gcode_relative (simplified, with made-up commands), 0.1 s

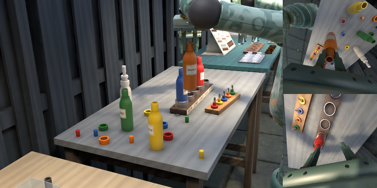R 578 -300 256, 7 -10 -99, 86 52 0, 68. L 446 99 354, 4 -20 -98, 98 19 0, 27. Base. Camera 67 1281 593, 43 -85 -32, -90 -43 -5

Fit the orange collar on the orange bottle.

T2 G91 G1 X0.0 Y0.0 Z0.0 A0.0 B0.0 C0.0 S0.0
M100 (base) 8.2 9.5 2.1
